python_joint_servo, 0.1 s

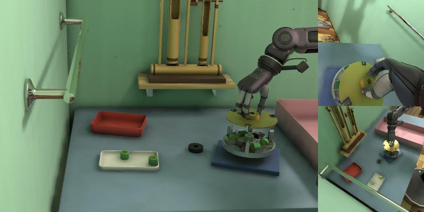R joints 112 78 -119 108 121 -57 -54, 417 -268 927, 0 0 -100, 31 95 0, 30, tips 13 18 104, 20 60 105, 5 61 105, -8 34 48, -18 34 44. Torso joints 613. Base. Camera -118 772 1373, 59 -72 -36, -76 -64 4
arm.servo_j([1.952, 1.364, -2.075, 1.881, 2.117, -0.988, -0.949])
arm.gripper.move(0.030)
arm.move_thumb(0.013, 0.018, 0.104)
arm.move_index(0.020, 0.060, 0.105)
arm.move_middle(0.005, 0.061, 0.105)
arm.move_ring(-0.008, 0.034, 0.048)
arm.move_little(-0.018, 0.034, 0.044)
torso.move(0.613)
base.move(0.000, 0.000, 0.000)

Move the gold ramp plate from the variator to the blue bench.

arm.servo_j([1.934, 1.393, -2.054, 1.735, 2.109, -0.985, -0.911])
arm.gripper.move(0.016)
arm.move_thumb(0.015, 0.039, 0.099)
arm.move_index(0.019, 0.049, 0.102)
arm.move_middle(0.005, 0.051, 0.102)
arm.move_ring(-0.008, 0.035, 0.048)
